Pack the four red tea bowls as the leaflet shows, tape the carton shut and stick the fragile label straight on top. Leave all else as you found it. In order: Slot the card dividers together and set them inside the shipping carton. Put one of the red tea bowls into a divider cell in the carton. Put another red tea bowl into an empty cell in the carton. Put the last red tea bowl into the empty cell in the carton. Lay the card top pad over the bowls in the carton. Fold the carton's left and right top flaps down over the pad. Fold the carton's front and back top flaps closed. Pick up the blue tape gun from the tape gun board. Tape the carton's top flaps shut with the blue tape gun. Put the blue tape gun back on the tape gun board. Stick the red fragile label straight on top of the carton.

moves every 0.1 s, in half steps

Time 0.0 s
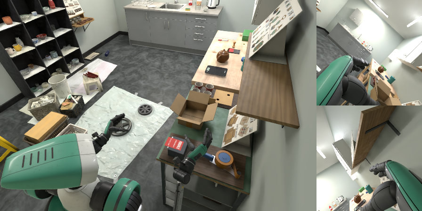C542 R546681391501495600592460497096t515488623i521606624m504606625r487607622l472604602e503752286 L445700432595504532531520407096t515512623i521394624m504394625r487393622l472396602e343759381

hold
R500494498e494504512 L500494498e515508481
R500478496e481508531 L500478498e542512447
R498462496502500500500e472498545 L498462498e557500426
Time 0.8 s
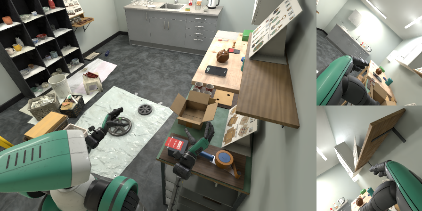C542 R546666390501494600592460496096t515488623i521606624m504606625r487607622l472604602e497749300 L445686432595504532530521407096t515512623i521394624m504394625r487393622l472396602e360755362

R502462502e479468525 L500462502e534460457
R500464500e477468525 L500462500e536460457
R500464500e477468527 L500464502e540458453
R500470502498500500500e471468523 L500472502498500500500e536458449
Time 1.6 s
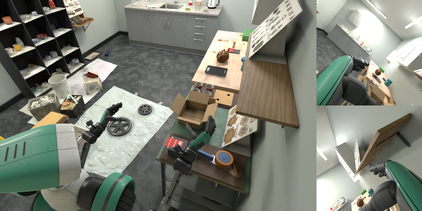C542 R546658391501495600592460497096t515488623i521606624m504606625r487607622l472604602e488739308 L445677432595504531530520407096t515512623i521394624m504394625r487393622l472396602e372742346

hold
R500498500
hold
Li501500500r500513502l500503502
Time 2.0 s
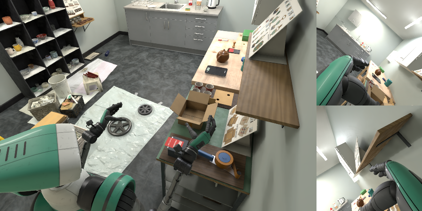C542 R546658391501495600592460497096t515488623i521606624m504606625r487607622l472604602e489739308 L445677432595504532530520407096t515512623i521394624m504394625r487394622l472396602e372742346

Li502500500m501500500r501546492l502524507
Li502500500m502500500r502560468l506556494
Lr502547450l507559464
Lr502518458l504535454
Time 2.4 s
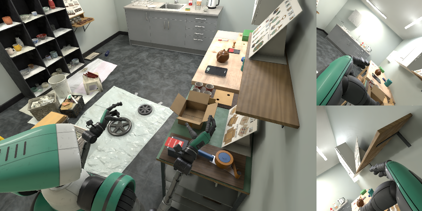C542 R546658391501495600592460497096t515488623i521606624m504606625r487607622l472604602e489739308 L445677432595504532530520407096t515512623i523395624m506394625r490460581l479461582e372742346

Lr501503478l501506469
Ll500499487
hold
Lr500500498l500500498
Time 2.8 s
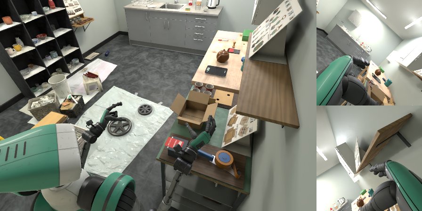C542 R546658391501495600592460497096t515488623i521606624m504606625r487607622l472604602e489739308 L445677432595504532530520407096t515512623i523394624m506394625r490460568l479461560e372742346

Ri501500500r500487501l500497502 Ll500500499
Ri502500500m501500500r500460494l502476507
Ri502500500m502500500r502440468l506444494
Rm502500500r503452451l507441464
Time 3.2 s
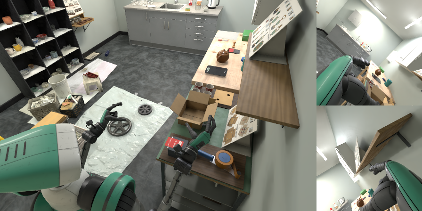C542 R546658391501495600592460497096t515488623i523605624m505606625r488550601l476558604e489739308 L445677432595504532530520407096t515512623i523394624m506394625r490460566l478461560e372742346

Rr502479456l504465454
Rr501496477l501494469
Rl500501487
Rl500501496 Lt500499500i500502501m500501500
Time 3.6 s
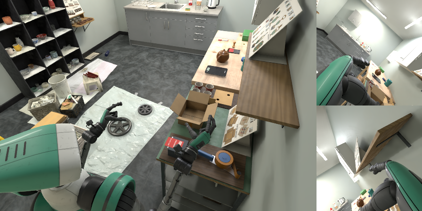C542 R546658391501495600592460497096t515488623i523606624m506606625r490540567l478539561e489739308 L445677432595504532530520407096t515512623i523395624m506394625r490460566l478461560e372742346

R477508515496486502500r500500499 L478504513498500506500t500498501i500503501e463504535
R449522538492468504500l501500499 L445512534495500516500t500492502i500507502m500504501r500500499l501499499e407500581
R430530554490458506500 L424514547493500524500t500496501i500503500m500503500r499500500l501500500e376488600
R424530557490456508500 L418514551493500526500t500494501i500501500r499500500e389476582
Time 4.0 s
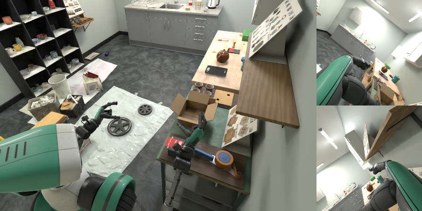C542 R535662399479500598591464520096t515488623i523606624m506606625r490540567l479539560e492738303 L433680440593517531528520406092t515506625i523400626m506397626r490460566l479461559e357742360

R424532555488454508500 L420514549493500526500t500485502i500505501m500506500r500500498l500500499e410474557
R428534553488454506500e536482489 L422516545493500526500t500498500i500503500m500502500r501500500l500499500e420472541
R430532554488454506500e538480499 L424514545495500526500t500500499i501503500m500505500l500500501e427468535
R428532557488454508500 L424516549493500524500t500502499i501501499m500504500r500500501l500500501e431466530
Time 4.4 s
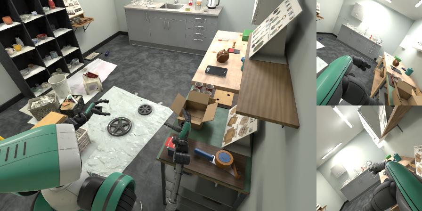C542 R518670411448505585581471552096t515488623i523606624m506606625r490540567l479539560e499734301 L416684450589535530524521405082t515501625i524404626m506402625r490460566l479461560e339736370

R426532559488454508500 L422516549493500524500t500498499i500503499m500504499
R426532557490454508500 L420516549493500526500t500497500i500503500m501505500
R426532557490454506500 L422516549493500526500t500496500i500505500m501505500
R428532557488456506500 L424516549493500524500t500496500i500505500m500505500
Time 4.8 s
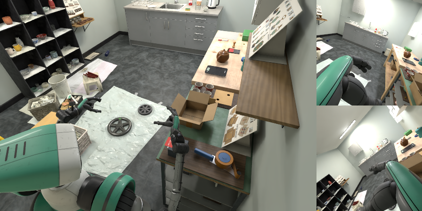C542 R501677423422508562560480578096t515488623i523606624m506606625r490540567l479539560e506730307 L399689461581552528520520404073t515497625i524409626m507409625r490460566l479461560e326728375

R428532557488456506500 L424516549493500524500t500496500i500504500m500505500
R426532559490454508500 L424516549493500526500t500496500i500505500m500505500
R424534561490454508500 L424516547493500526500t500496500i500505500m500505500
R424534561488456506500 L422516549493500524500t500496500i500505500m500505500
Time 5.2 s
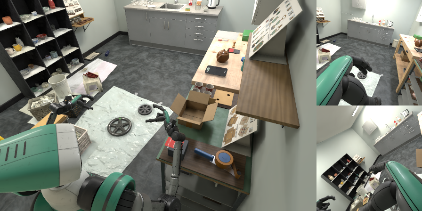C542 R484684435406506532531490594096t515488623i523606624m506606625r490540567l479539560e507727322 L382693472570567524516518403062t515492625i524416625m506415625r490460566l479461560e317719379

R446522542492470504500 L422518549495500524500t500496500i500505500m500505500
R475508517 L424516549495500524500t500496500i500505500m500505500
R496500502498498500500 L426516545493498526500t500496500i500505500m500505500
L426516545493498526500t500495500i500505500m500505500
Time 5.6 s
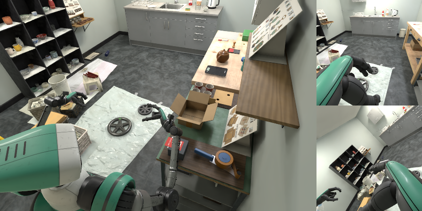C542 R479686438403506523522493597096t515488623i523606624m506606625r490540567l479539560e506725330 L366697482556580521513516402050t515487625i524422625m506421625r490460566l479461560e312711383

R502498500500500500500 L424516547495500524500i500505500m500505500
L424518549495500524500t500495500i500505500m500505500
R498500500 L424518551493500526500t500496500i500505500m500505500
L426518549493498526500t500496500i500504500m500504500
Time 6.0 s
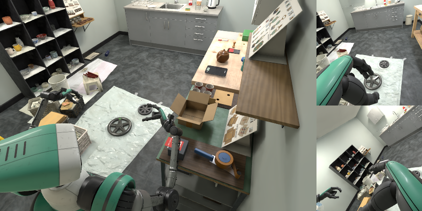C542 R479686438403506523522493597096t515488623i523606624m506606625r490540567l479539560e506725330 L349702493541590516509513401039t515482625i524428625m506428625r490460566l479461560e311703388

L449512534497498518500t500495500
L478504513t500495499i500503499m500502499
Lt501489498i499505499m500506499r500499498l500500498
Lt499500500i500499500m500499500r500499500l501500500
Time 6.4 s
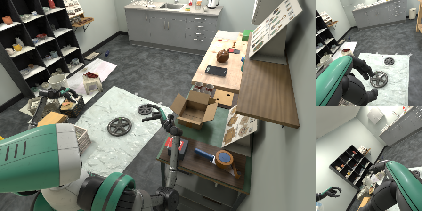C542 R479686438403506523522493597096t515488623i523606624m506606625r490540567l479539560e506725330 L344703496536592516509513401025t516473623i523433625m506433624r490459565l478461559e311700390

Lt499502501m500498501r500500501
Ll500500501
Lt500501500
B501502498
B502505495
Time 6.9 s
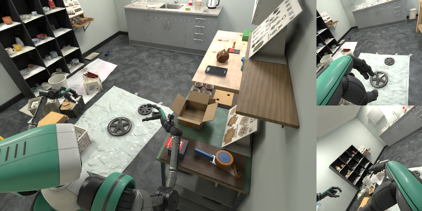C542 R479686438403506523523493597096t515488623i523606624m506606625r490540567l479539560e505725330 L344703496536592516509514401032t515477624i524430625m506429625r490460566l478461560e311700391

B504509492
B505512489
B507515486
B508518483
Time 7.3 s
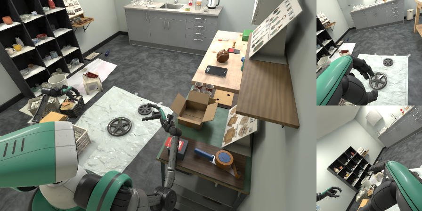C542 R479686439404506526526493596096t515488623i523606624m506606625r490540567l479539560e502725331 L346703502536592515506514401032t515477624i524429625m506429625r490460566l478461560e310700397

B510521480
B512525477
B513528474
R498500504 B514531471
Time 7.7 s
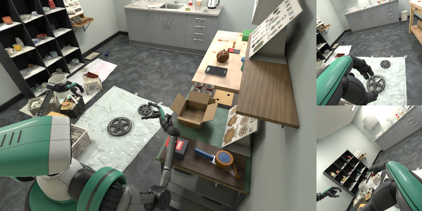C542 R479686442406506533532493594096t515488623i523606624m506606625r490540567l479539560e494725332 L350703514537592512499514401032t515477624i524429625m506429625r490460566l478461560e307700412

B516533468
B517536466
B518539463
B520542460
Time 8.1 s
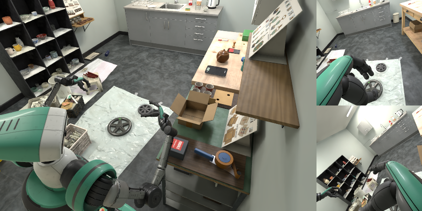C542 R479686447409506542542493591096t515488623i523606624m506606625r490540567l479539560e483725336 L358703531538592509489514401032t515477624i524429625m506429625r490460566l478461560e305700434

B522544458
B523547456
B524549453
B525551451
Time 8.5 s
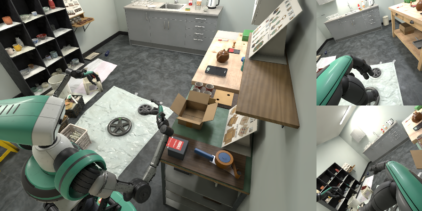C542 R480686452416506554553493584096t515488623i523606624m506606625r490540567l479539560e470725342 L371703552539592503476514404032t515477624i524429625m506429625r490460566l478461560e306700463

B526553449
B527556447
B529557446
B530559444
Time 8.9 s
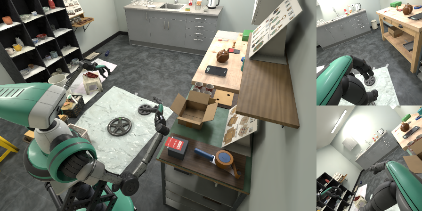C542 R482686459425506566566493575096t515488623i523606624m506606625r490540567l479539560e454725351 L390703574539592497462514409032t515477624i524429625m506429625r490460566l478461560e312700496

B530561442
B531562440
B532563439
B533565438
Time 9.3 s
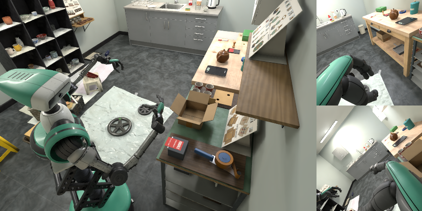C542 R486686465438506578578493562096t515488623i523606624m506606625r490540567l479539560e439725364 L416703595538592490446514417032t515477624i524429625m506429625r490460566l478461560e325700532

B533566437
B534566436
B534568436
B534571437
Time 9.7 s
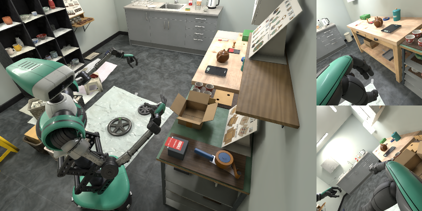C542 R490684463454504589588491546096t515488623i523606624m506606625r490540567l479539560e428725384 L447697603536592486431516430032t515477624i524429625m506429625r490460566l478461560e348700568

B534571435
B535571434
L507562596 B536571434
L505566596486486513500 B537568433
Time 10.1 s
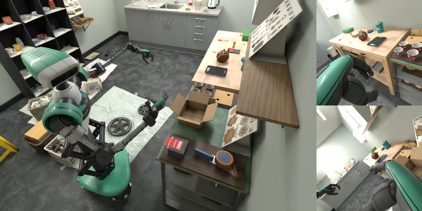C542 R494684479472508596595491529096t515488623i523606624m506606625r490540567l479539560e422723409 L482695615536591479416521449032t515477624i524429625m506429625r490460566l478461560e378700600

R524514493 L494592616483478521500 B536566433
L483620643479472527500 B536566433
L462608623485480523500 B539572428
L435528570498496508500 B536570434
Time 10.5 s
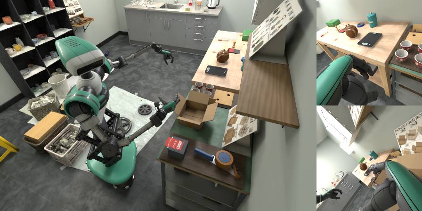C542 R516690479492504600600495508096t515488623i523606624m506606625r490540567l479539560e412726426 L528712633522592469411505455032t515477624i524429625m506429625r490460566l478461560e408700627

R415468515 L428450491506510492500 B531568437
R434480500 L444434438506514488500 B529565437
R464478507e522486499 L470476445502510494500 B530562438
R497490518492496496500e528486499 L497534482 B533562439
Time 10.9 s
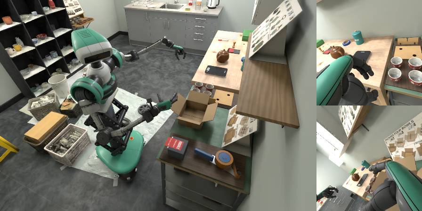C542 R513689480514503599599496487096t515488623i523606624m506606625r490540567l479539560e405728447 L554696623522592468403517480032t515477624i524429625m506429625r490460566l478461560e439699650

R501482536490494496500e534482497 L499568518494500510500 B534562441
R470450555488490488500 L481566537e554520448 B533561443
R438424558487490480500 L456550542494494508500e546524448 B530560445
R424418551487490476500 L444546544494490508500e540526447 B527559446
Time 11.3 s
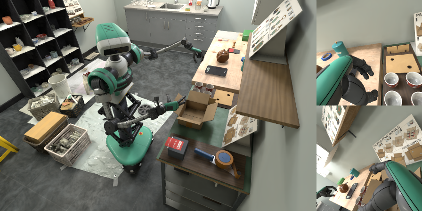C542 R528692483530506595595500470096t515488623i523606624m506606625r490540567l479539560e406728466 L592701614514592464401515500032t515477624i524429625m506429625r490460566l478461560e477700661

R426418547487488476500 L446548550496488510500e536526449 B526556447
R428414555485486473500 L450552562496486510500e534526447 B525554449
R426408563483486471500 L451556576494482510500e530528447 B525553451
R409394577483484467500 L430532566496488502500e528530443 B525550452
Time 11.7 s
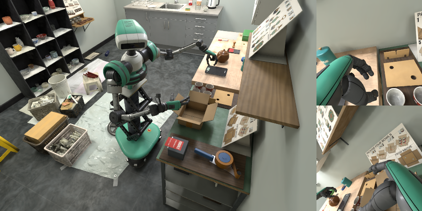C542 R535692483545508589589500455096t515488623i523606624m506606625r490540567l479539560e406729484 L621707608504592461401508509032t515477624i524429625m506429625r490460566l478461560e508702668

R401394584481482465500 L414506553498492496500e528528441 B525547452
R417410589481482469500 L419492539498498490500e528524443 B523544455
R440422600481484473500 L433484536497502484500e528518445 B522542458
R456428606481484477500 L445482540495504484500e528514445 B521541461
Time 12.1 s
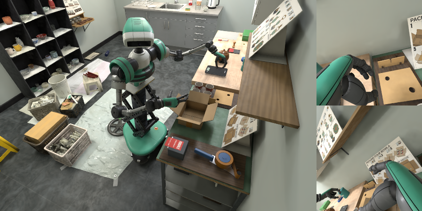C542 R532685481555506583583493445096t515488623i523606624m506606625r490540567l479539560e411729499 L636705593500592461403508521032t515477624i524429625m506429625r490460566l478461560e536706666

R458436605 L446478544495502484500 B519539464
R454440598 L446472544495500484500 B517536467
R453442592483486481500 L448472542493500486500 B515532469
R457442587 L454474544 B514529472
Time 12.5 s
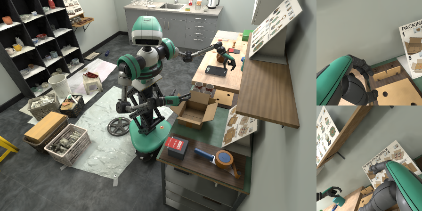C542 R537685482562506578578492438096t515488623i523606624m506606625r490540567l479539560e417729511 L648703580497592461407512534032t515477624i524429625m506429625r490460566l478461560e559707663

L462482549492498488500 B512526475
R473442587 L468484551 B511524478
L470486553 B509520481
R473438585 B508517484
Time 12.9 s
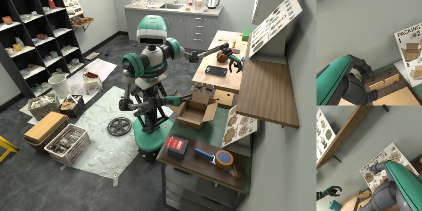C542 R540686482567506574574492433096t515488623i523606624m506606625r490540567l479539560e422730518 L657703571496592461410513541032t515477624i524429625m506429625r490460566l478461560e574707660

L468486551 B506514487
R473438581 L470486549 B505510490
R477438581481490485500 B503507494
L472488551 B502504497
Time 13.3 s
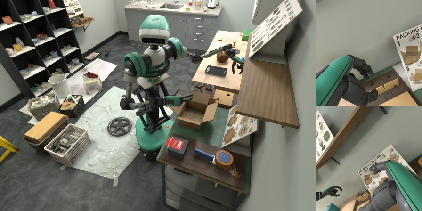C542 R541686481570506572572492431096t515488623i523606624m506606625r490540567l479539560e425729521 L661703566495592462411513544032t515477624i524429625m506429625r490460566l478461560e580707658

L472488551492496494500
L472488551
R475438579
L474490551492498492500
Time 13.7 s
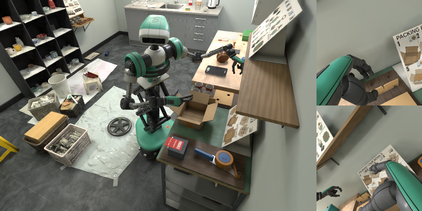C542 R540686480570506571572492431096t515488623i523606624m506606625r490540567l479539560e425729521 L661703565494592462411512543032t515477624i524429625m506429625r490460566l478461560e581707658

hold
hold
R479438583
hold
hold
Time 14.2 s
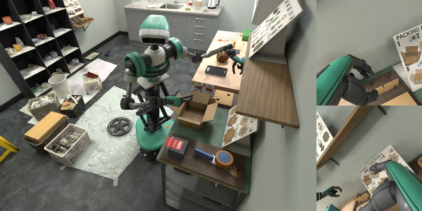C542 R541686480570506571572493431096t515488623i523606624m506606625r490540567l479539560e425729521 L661703566494592462411513544032t515477624i524429625m506429625r490460566l478461560e581707658

R477436583e581484469 L479514517494500490500e516528389
L488552498496502492500e514534378
L485574481500504494500e516516394
L481576477502506492500e517504405
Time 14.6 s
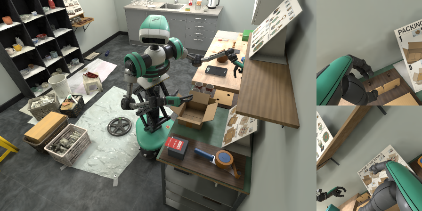C542 R541686480570506571572493431096t515488623i523606624m506606625r490540567l479539560e426730521 L665714562493593463410510543032t515477624i524429625m506429625r490460566l478461560e580712651

L471574465500510490500e518502397
L464574455500512488500e518502389
L462564447
L458552442
